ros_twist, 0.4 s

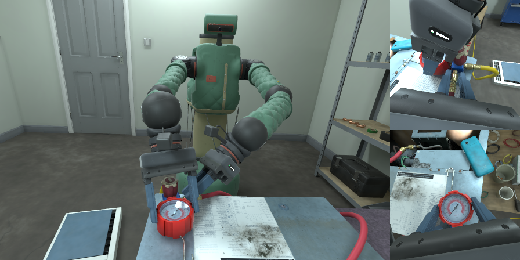R 1204 -204 37, 49 19 -85, 34 -94 -1, 75. L 1133 -176 26, 38 -71 -60, -92 -26 -28, 21. Camera 1543 -183 336, -94 3 -34, 2 100 4

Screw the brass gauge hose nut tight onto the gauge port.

right_twist: {linear: {x: -0.001, y: 0.001, z: 0.000}, angular: {x: 0.00, y: 0.00, z: 0.00}}
right_gripper: {position: 0.065}
left_twist: {linear: {x: 0.006, y: 0.002, z: 0.000}, angular: {x: -0.05, y: 0.21, z: -0.02}}
left_gripper: {position: 0.000}
